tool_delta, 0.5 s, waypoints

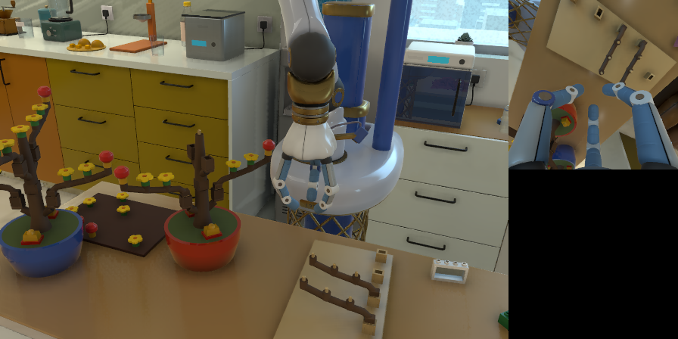R 101 395 722, 4 100 -2, -34 -1 -94, 33, tips 0 -24 147, 21 12 147, -21 12 146. Base. Camera 585, 1 42 91, 100 -1 0

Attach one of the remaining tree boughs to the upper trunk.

R625522615507497509500i500500500m500500500 B500500500
